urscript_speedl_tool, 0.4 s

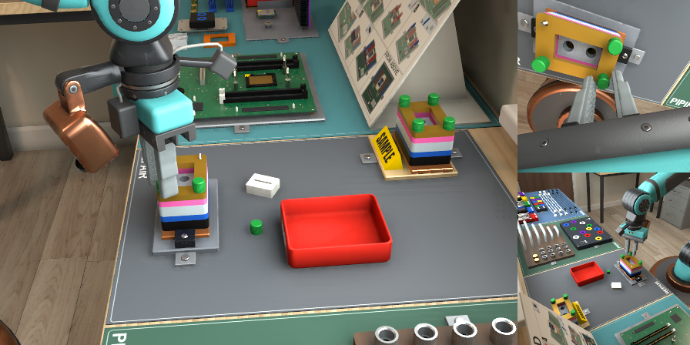R -127 422 637, 0 100 0, 55 0 -83, 22. Camera 506, -2 55 84, 100 3 0

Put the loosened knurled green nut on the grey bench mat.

speedl(in_tool([0.002, 0.000, 0.001, 0.00, 0.00, -0.49]), a=5)
rq_move(255)
